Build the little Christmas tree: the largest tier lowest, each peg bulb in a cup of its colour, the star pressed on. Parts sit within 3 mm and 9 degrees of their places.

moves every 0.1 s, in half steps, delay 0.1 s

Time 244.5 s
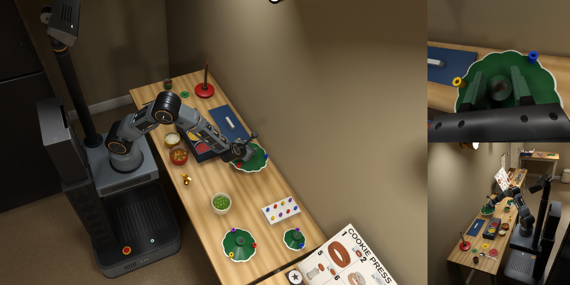C552 R557809490559559555569499428037e463727471

R468444584492520500500
R466446583492518499500
R466448585494518497500
R464448585495518495500
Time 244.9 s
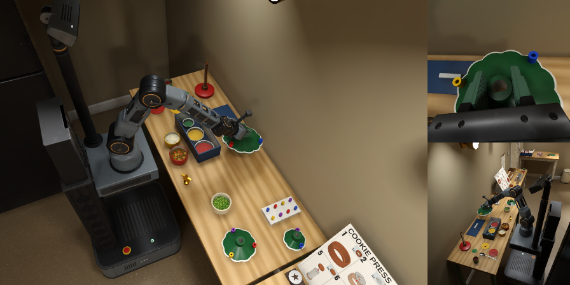C552 R551798507566562542557494418037e449717481

R461450586497518495500
R460452584499518496500
R458456584499518494500
R456458581501518494500
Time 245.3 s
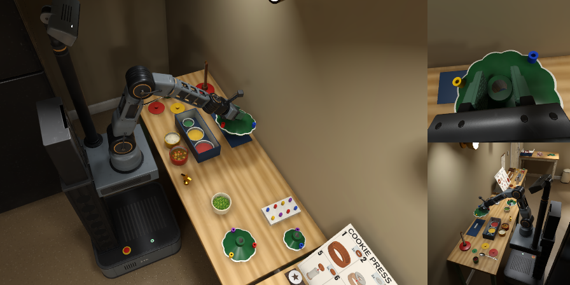C552 R543788525573561531545490411037e438713487

R454460583503518493500
R454460585503518493500
R449462586505518493500
R448464584505518493500
